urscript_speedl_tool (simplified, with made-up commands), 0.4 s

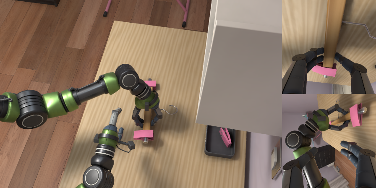R -94 1108 651, 19 46 87, -8 89 -45, 60, tips 0 -39 145, 12 38 147, -12 38 147. L 5 1254 729, -1 97 -25, 100 0 -5, 22, tips 0 20 145, 12 -18 146, -12 -19 145. Base. Camera 1308, -1 82 57, 100 1 0

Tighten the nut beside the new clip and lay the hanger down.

right: speedl(in_tool([0.000, 0.000, 0.000, 0.00, 0.00, 0.00]), a=5)
right: rq_move(134)
right: set_thumb([0.000, 0.000, 0.000])
right: set_index([0.000, 0.000, 0.000])
right: set_middle([0.000, 0.000, 0.000])
left: speedl(in_tool([0.000, 0.015, 0.057, 0.00, 0.25, -0.01]), a=5)
left: rq_move(240)
left: set_thumb([0.000, 0.000, 0.000])
left: set_index([0.000, 0.000, 0.000])
left: set_middle([0.000, 0.000, 0.000])
set_base([0.000, 0.000, 0.000])
